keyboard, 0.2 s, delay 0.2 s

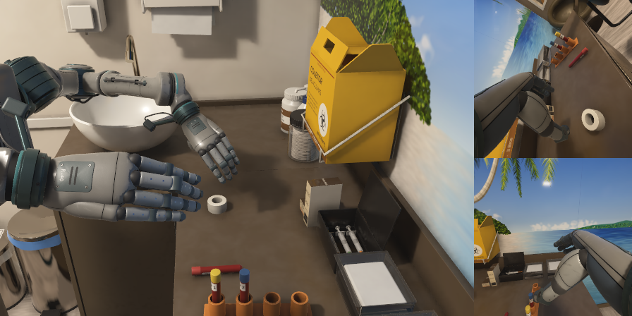R -103 304 463, 50 66 56, 86 -36 -35, 93, tips 15 -10 122, 21 103 119, 4 105 123, -13 105 119, -28 101 98. L -50 520 871, 41 91 6, -41 12 90, 76, tips 15 -2 122, 21 -93 122, 4 -93 123, -12 -94 120, -28 -93 103. Camera 644, 0 49 87, 100 0 0

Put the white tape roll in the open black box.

L> a11 f14 w3 i3 e2 l1
